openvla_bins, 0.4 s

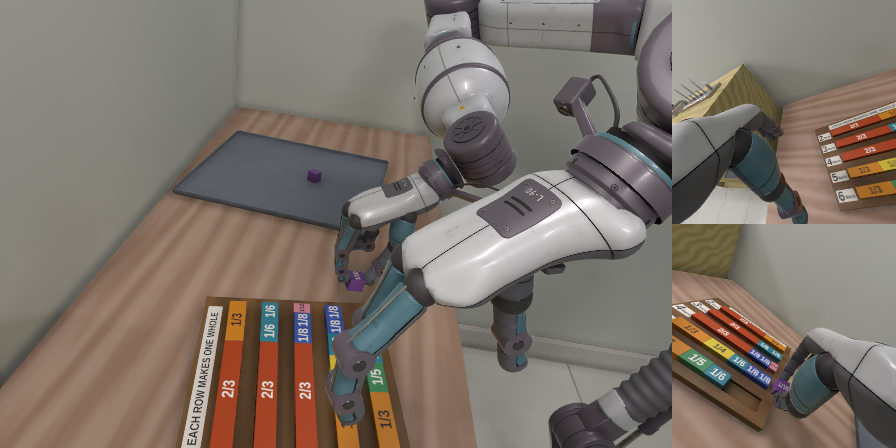R 33 73 778, -29 84 46, -94 -17 -29, 9, tips 22 38 153, 24 78 155, 9 56 79. L 74 107 387, -13 85 52, 94 -6 33, 119, tips 22 14 152, 30 -130 154, 6 -130 154. Base. Camera 543, 13 -85 -51

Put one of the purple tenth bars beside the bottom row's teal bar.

142 165 97 125 138 144 14 127 123 129 127 132 129 128 127 131 128 128 128 128 128 128 255 128 128 128 128 128 128 128 128 128 128 128 128
